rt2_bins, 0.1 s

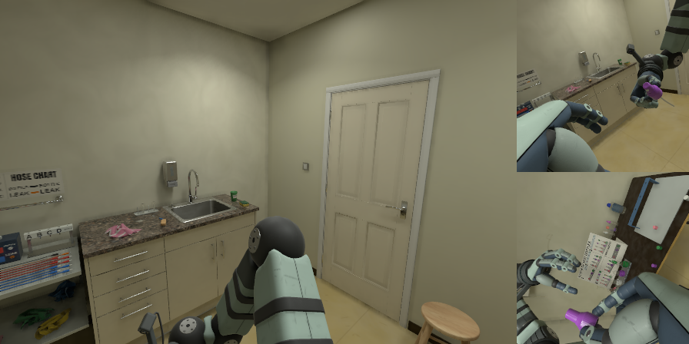R 310 -189 511, -47 82 32, 53 55 -64, 8, tips 13 24 104, 13 51 106, 5 38 53, -8 36 47. L 342 -64 511, -26 -53 -81, -68 69 -24, 66, tips 12 0 105, 20 -79 105, 5 -79 105, -8 -34 55. Base. Head -70 10. Camera 86 -88 890, 34 -93 -17, -94 -34 0

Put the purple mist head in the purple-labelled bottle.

0 128 128 128 128 128 128 255 128 128 128 128 128 128 128 128 128 128 128 128 125 113 139 125 133 137 46 128 128 128 128 128 128 128 128 128 128 128 128 128 128 128 128 128
